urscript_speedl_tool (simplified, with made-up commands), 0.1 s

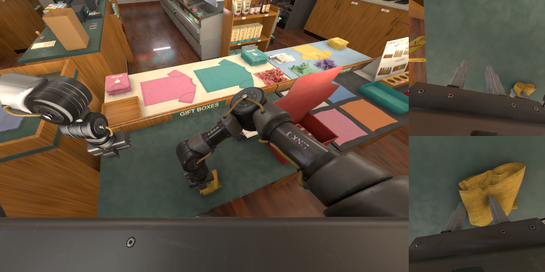R -8 676 196, 10 99 4, 94 -11 33, 46. L -318 478 257, -5 99 14, 94 0 34, 36. Base. Head 0 54. Camera 1499, 0 81 58, 100 0 0

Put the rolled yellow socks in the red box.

right: speedl(in_tool([0.004, 0.012, 0.001, 0.03, 0.02, 0.00]), a=5)
right: rq_move(153)
left: speedl(in_tool([0.000, 0.000, 0.000, 0.00, 0.00, 0.00]), a=5)
left: rq_move(171)
set_base([0.000, 0.000, 0.00])
set_head([0.00, 0.00])
